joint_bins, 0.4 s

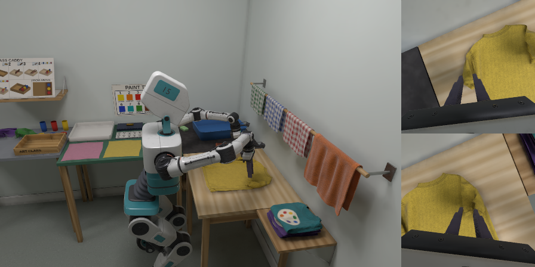R joints 111 16 -111 75 -76 79 -93, 569 -93 70, 17 -6 -98, -52 -85 -4, 31. L joints 94 35 -83 84 83 -85 33, 597 173 79, 29 -8 -95, -27 -96 0, 29. Torso joints 209. Base. Camera -12 -1416 1024, 17 88 -44, 98 -18 2

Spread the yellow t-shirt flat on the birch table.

125 127 127 140 115 119 105 54 125 128 125 136 120 131 152 59 130 128 128 128
